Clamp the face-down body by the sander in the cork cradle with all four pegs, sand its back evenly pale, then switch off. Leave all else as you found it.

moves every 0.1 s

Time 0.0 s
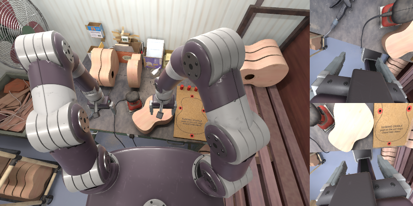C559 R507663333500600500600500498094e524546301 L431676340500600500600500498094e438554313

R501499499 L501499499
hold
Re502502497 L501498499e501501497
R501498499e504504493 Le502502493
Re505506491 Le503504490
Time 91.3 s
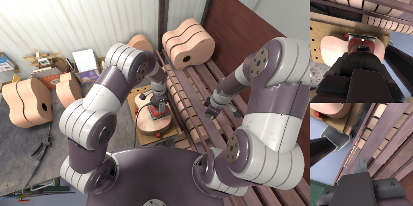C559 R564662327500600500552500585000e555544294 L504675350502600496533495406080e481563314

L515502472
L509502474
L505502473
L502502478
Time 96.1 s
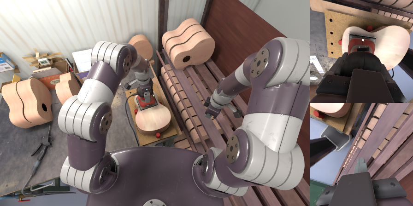C559 R564662327500600500552500585000e554544293 L483676366502600498532497405080e469566322

L492503456
L493503458
L493503456
L494503458
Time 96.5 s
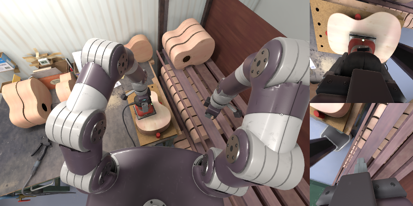C559 R564662327500600500552500585000e554544293 L481676349503600497532496405080e468559314

L496503461
L499503461
L502502466
L505503469
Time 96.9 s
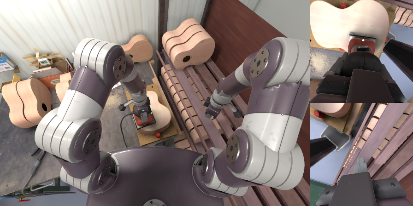C559 R564662327500600500552500585000e554544293 L481675336503600498532497405080e468555308

L508503474
L508503477
L508502481
L507502485
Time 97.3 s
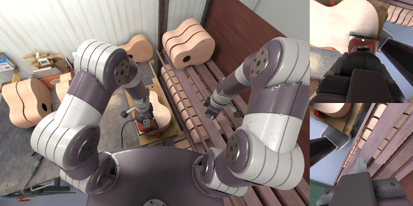C559 R564662327500600500552500585000e554544293 L485675328503600498532497405080e471553304

L507502489
L506503492
L505503494
L502502497
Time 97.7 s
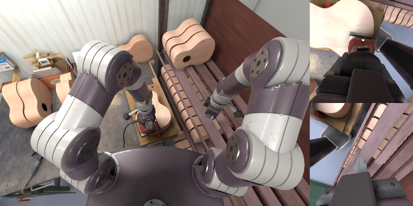C559 R564662327500600500552499585000e555544294 L488675326502600497532497405080e473553303

L499502499
L495503502
L491503506
L487503511
